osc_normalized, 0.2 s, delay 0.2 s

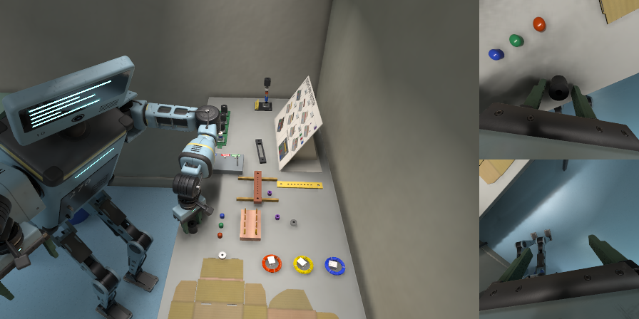R 341 -364 278, 0 0 -100, 0 -100 0, 110. L 476 77 30, 0 0 -100, -30 -95 0, 50. Base. Camera 968 -504 983, -35 68 -65, 89 45 0

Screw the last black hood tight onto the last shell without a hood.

[0.000, 0.000, 0.000, 0.000, 0.000, 0.000, -1.00, 0.000, 0.000, 0.000, 0.000, 0.000, 0.000, 0.44, 0.000, 0.000, 0.000]
